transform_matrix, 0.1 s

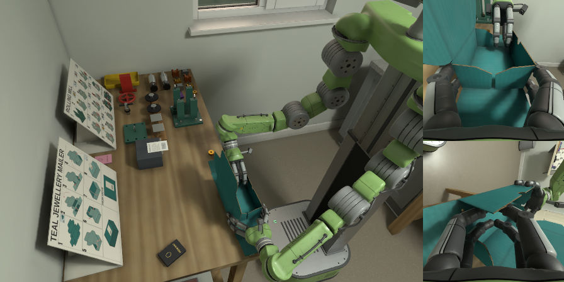R 484 -47 896, -4 79 -61, -3 61 79, 0, tips 18 -8 146, 18 5 146, -18 7 146, -18 -6 146. L 506 97 895, 2 -96 -29, -100 -3 0, 126, tips 19 70 146, 18 -72 147, -18 -70 146, -18 70 146. Base. Camera 822 594 1893, -21 -66 -72, -96 26 4
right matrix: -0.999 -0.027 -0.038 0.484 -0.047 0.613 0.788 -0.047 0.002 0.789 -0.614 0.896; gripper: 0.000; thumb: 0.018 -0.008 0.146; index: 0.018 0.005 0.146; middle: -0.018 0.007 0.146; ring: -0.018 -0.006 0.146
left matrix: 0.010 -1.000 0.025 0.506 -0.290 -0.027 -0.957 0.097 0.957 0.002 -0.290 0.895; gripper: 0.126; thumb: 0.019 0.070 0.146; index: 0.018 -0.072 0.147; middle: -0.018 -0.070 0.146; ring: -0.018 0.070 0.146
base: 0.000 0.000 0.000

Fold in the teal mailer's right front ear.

right matrix: -0.999 -0.029 -0.038 0.488 -0.048 0.613 0.789 -0.054 0.001 0.790 -0.613 0.929; thumb: 0.018 -0.005 0.145; index: 0.018 0.003 0.144; middle: -0.018 0.004 0.144; ring: -0.018 -0.003 0.144
left matrix: 0.012 -1.000 0.026 0.506 -0.290 -0.028 -0.957 0.096 0.957 0.004 -0.290 0.895; gripper: 0.111; thumb: 0.019 0.067 0.147; index: 0.018 -0.070 0.148; middle: -0.018 -0.059 0.149; ring: -0.018 0.063 0.148
